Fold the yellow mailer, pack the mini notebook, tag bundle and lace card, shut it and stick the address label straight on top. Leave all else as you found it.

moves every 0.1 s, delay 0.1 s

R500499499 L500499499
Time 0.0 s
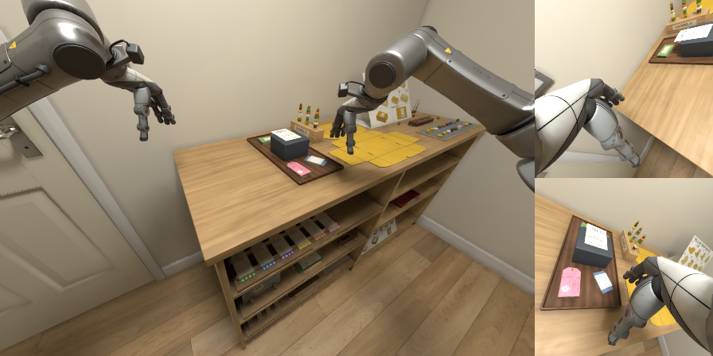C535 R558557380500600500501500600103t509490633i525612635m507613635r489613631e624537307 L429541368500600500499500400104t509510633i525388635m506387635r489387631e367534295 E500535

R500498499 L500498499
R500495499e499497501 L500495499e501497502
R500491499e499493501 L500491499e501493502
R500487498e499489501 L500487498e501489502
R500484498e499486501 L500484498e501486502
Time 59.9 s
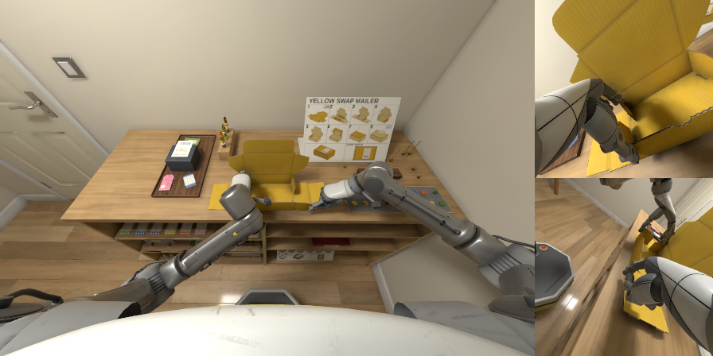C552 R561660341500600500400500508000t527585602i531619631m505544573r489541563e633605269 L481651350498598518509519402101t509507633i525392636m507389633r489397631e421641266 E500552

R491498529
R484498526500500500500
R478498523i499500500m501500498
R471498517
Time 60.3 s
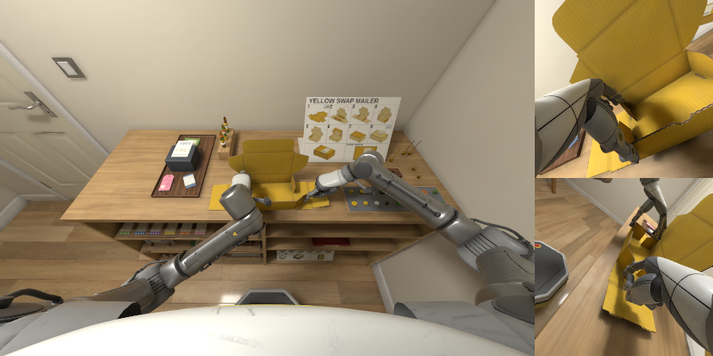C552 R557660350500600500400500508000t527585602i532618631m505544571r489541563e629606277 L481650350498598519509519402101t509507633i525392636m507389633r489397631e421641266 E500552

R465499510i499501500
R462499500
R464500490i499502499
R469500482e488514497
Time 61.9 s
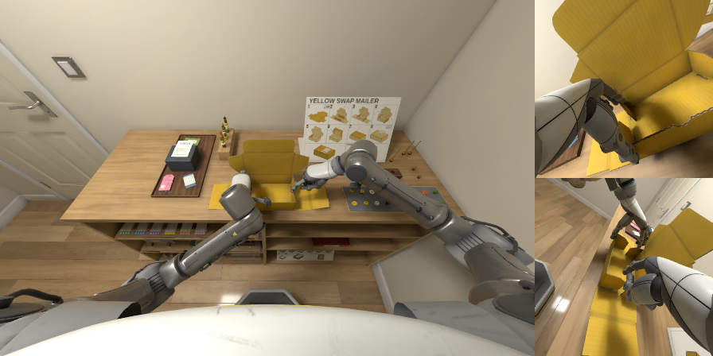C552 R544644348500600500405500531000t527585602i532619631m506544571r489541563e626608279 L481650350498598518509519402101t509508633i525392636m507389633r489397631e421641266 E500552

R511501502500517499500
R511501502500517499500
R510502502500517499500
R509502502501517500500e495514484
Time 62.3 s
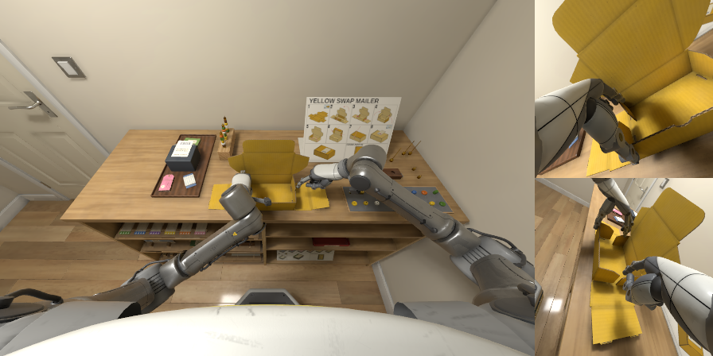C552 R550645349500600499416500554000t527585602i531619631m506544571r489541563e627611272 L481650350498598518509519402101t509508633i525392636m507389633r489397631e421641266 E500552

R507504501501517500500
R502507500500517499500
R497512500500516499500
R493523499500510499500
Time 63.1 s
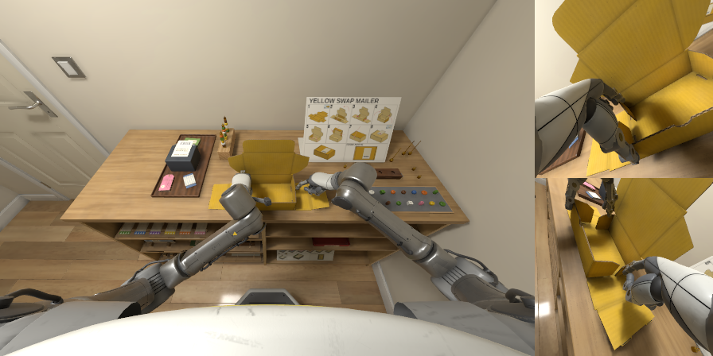C552 R545656350500600500431500573000t527585602i531617631m506544571r489541563e617623266 L481650350498598518509519402101t509507633i525392636m507389633r489397631e421641266 E500552

R467499509
R470499510500502500500
R478499508500505500500i501503499
R489499505500504500500
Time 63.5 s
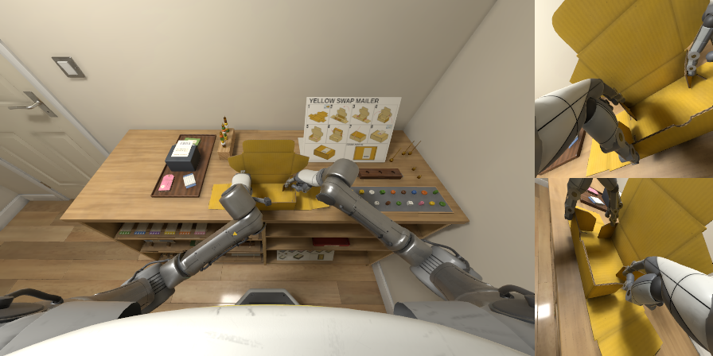C552 R535656353500600499432500573000t527585602i531617631m506544571r489541563e611625272 L481650350498598518509519402101t509507633i525392636m507389633r489397631e421641266 E500552

R499495500501501500500
R509483495501496500500i500502499
R514473493500492500500
R512475498500490500500i500502500
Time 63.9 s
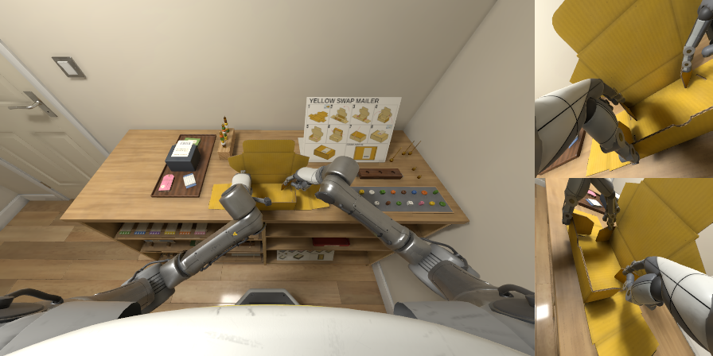C552 R536651352500600500431500572000t527585602i531619631m506544571r489541563e610625274 L481650350498598518509518402101t509507633i525392636m507388633r489397631e421641266 E500552

R508481503500489500500i500501500
R506485505499488500500i500499501
R506487505499490500500
R503492503500494500500i500499500
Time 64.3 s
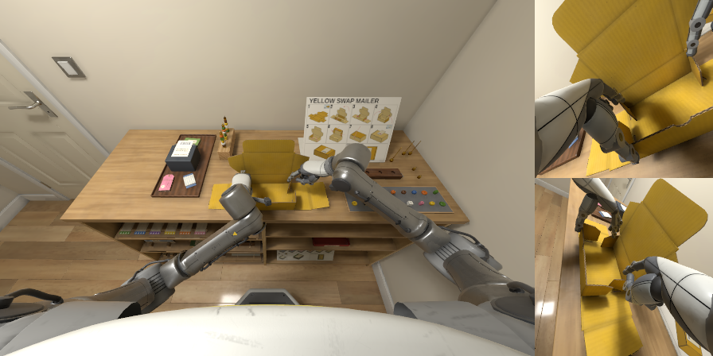C552 R540643353500600500419500559000t527585602i531620631m506544571r489541563e619615279 L481650350498598518509518402101t509507633i525392636m507388633r489397631e421641266 E500552

hold
hold
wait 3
R499500500
hold
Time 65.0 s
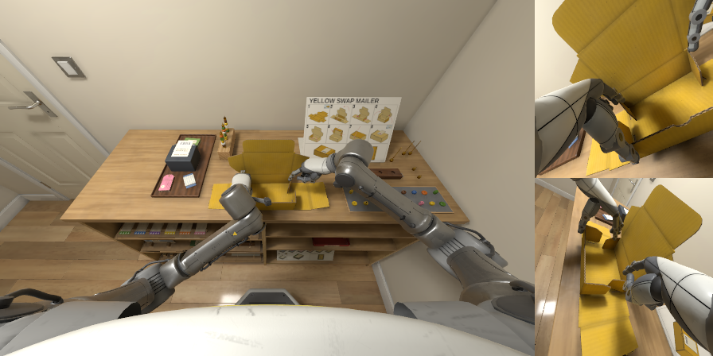C552 R540642354500600500418500557000t527585602i531619631m506544571r489541563e619614280 L481650350498598518509518402102t509507633i525392636m507387633r489397631e421641266 E500552

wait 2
Rt499497505i499499501m500499500
Rt495480520i497498502m500497513r500497509
Rt489449533i495495503m500516547r499502537
Rt485422527i495494503m500546561r499532562
Rt488431512m501568546r500571555
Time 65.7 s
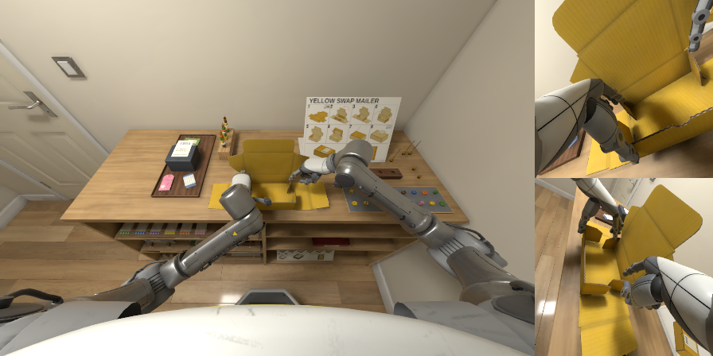C552 R540642354500600500418500557013t519552630i527616633m505547604r489537589e619614280 L481651350498598518509518402102t509507633i525392636m507387633r489397631e421641266 E500552

Rt492453498m501553517r501562529
Rt497478496m500527502
Rm500509499r500516498
Rt500501500i500497501m500499500r500504498
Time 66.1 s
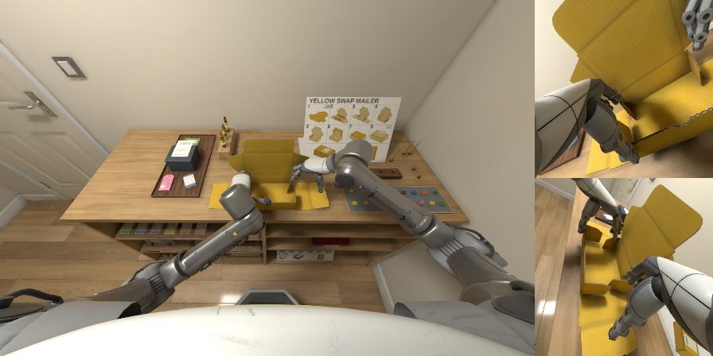C552 R540642354500600500418500557103t509491633i525612635m506610636r489605633e619614280 L481651350498598518509518402102t509507633i525392636m507387633r489397631e421641266 E500552

R504501500501496503500t501506501i500493501m500494500r500498499
R512502501502491507500t501509500i500491500m500491500r500491500
R517502501502488510500t502509500i500490500m500495500r500495500
R518502501503487511500t501503500i500497500m500495500r500495500e516491488
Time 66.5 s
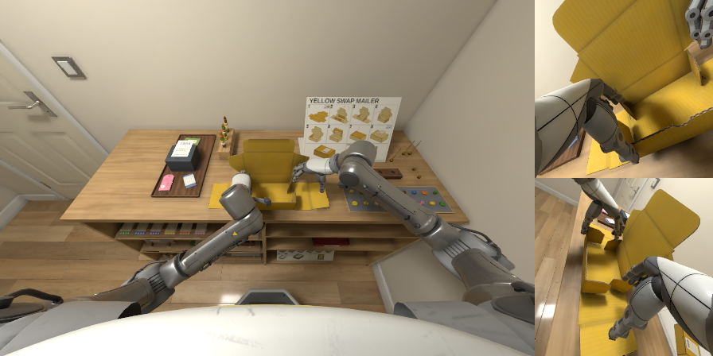C552 R542643354495600501415495552092t510497634i525605636m506605635r489605631e622613278 L481651350498598518509518402102t509507633i525392636m507387633r489397631e421641266 E500552

R518502502503486511500t501503500i500497500m500495500r500497500e513492490
R518502502503487511500t500505500i500497500m500498500e511491494
R518502502503487511500t500499500i500501500r499500500e509492496
R517503502503487510500t500499500i500501500m500499500
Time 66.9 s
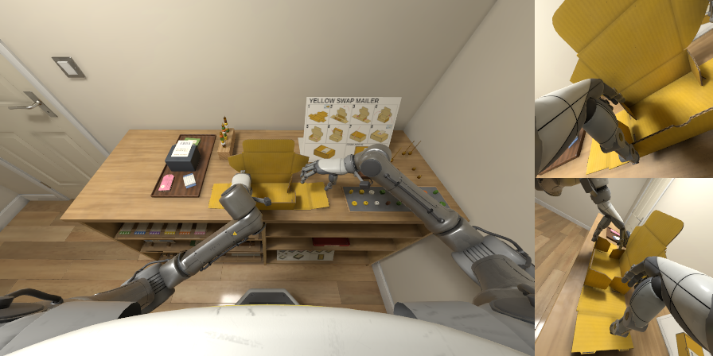C552 R549644355479598503408479533080t511503634i525599636m506600635r489600631e628609273 L481651350498598518509518402102t509507633i525392636m507387633r489397631e421641266 E500552

R517503502503487510500t500499500i500499500r500499500
R517502502503487510500t500501500
R517502502503486511500t500501500i500499500
R516503503503486511500
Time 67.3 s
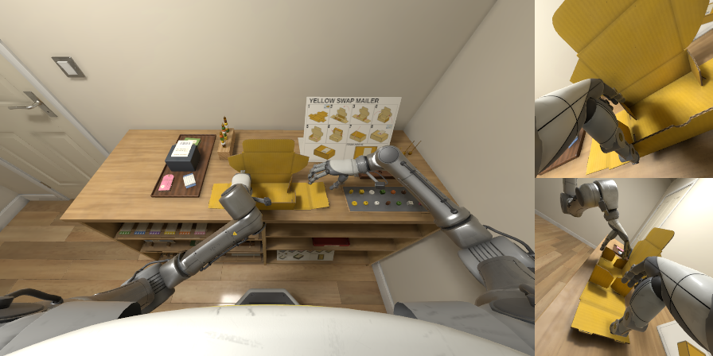C552 R557645356463593503408463514080t511503634i525599636m506599635r489599631e629608273 L481650350498598518509518402102t509507633i525392636m507387633r489397631e421641266 E500552

R507513502502491507500
R494526500501496503500
R489531499
R492528499
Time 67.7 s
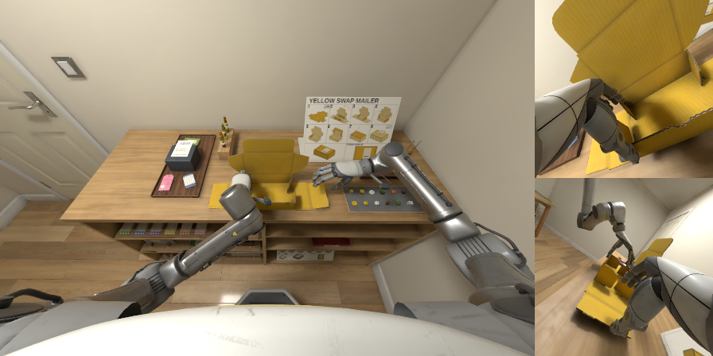C552 R559652356452588500412452500079t511503634i525599636m506599635r489599631e623613276 L481650350498598518509518402102t509507633i525392636m507386633r489397631e420641266 E500552

R493518500
R490506500 L499507499
R483501499
R478499500
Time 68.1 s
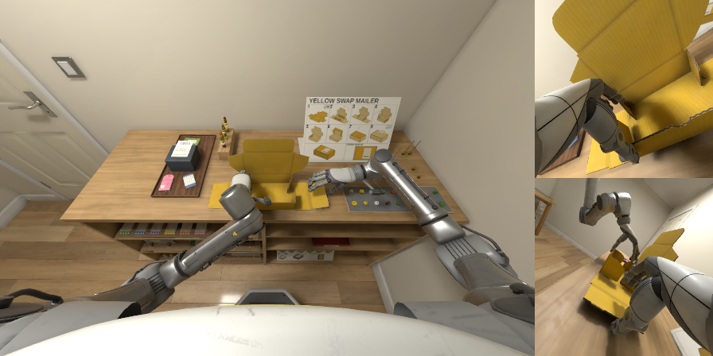C552 R556658356453588500412453500079t511503634i525599636m506599635r489599631e621615277 L481651350498598518509518402102t509507633i525392636m506386633r489397631e421641266 E500552

R477489500
R478476500
R478465499t500503500
R477459499e505489509
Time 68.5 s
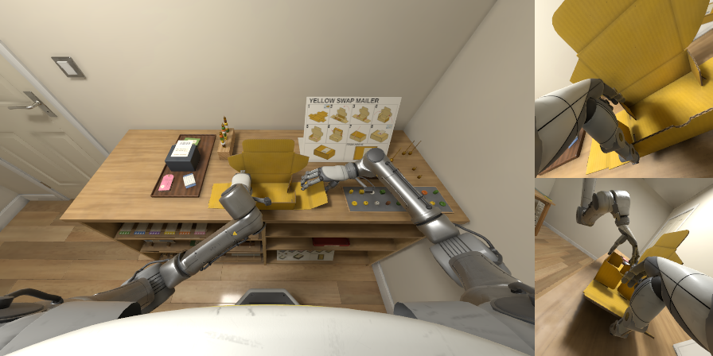C552 R547651356453588500412453500081t511501634i525599636m506599635r489599631e620614278 L481650350498598518509518402102t509507633i525392636m506387633r489397631e421641266 E500552

R470459500t501503500
R462462500
R454471499t501503500
R449480499
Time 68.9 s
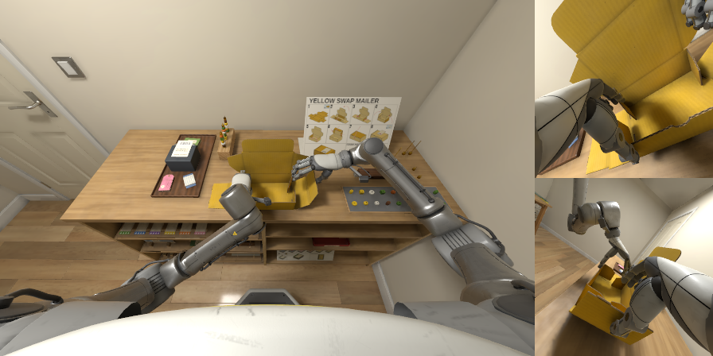C552 R534635356453588500412453500080t511502633i525599636m506599635r489599631e619611285 L481650350498598518509518402102t509507633i525392636m506386633r489397631e421641266 E500552

R446493499t501505501
R445507499t501507501
R454518499t501506501 Lt500501500i500499499m501503501r500496500
R469525498 Lm500498500r500493500
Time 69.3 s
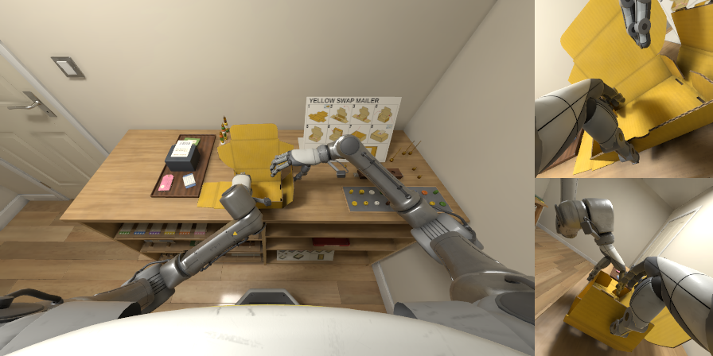C552 R512634356453588499412453500078t511504634i525599636m506599635r489599631e608615290 L481652349498599516509516402099t509507633i525392636m506393635r489397631e421641265 E500552

R484527498501500497500 Li500498500
R494518498t500501500
R502495499499500502500 L500500500500500500500r500499500
Rt499494500 Li500501500
